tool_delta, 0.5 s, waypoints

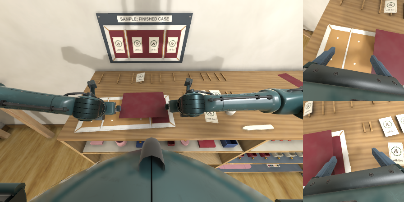R 131 415 343, 5 78 62, 99 -10 4, 108. L -209 408 324, -14 78 61, 99 13 7, 108. Base. Head 0 48. Camera 486, 0 74 67, 100 0 0

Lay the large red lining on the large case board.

R500496499502500500502 L500504499498500500502 B500523501 E500500
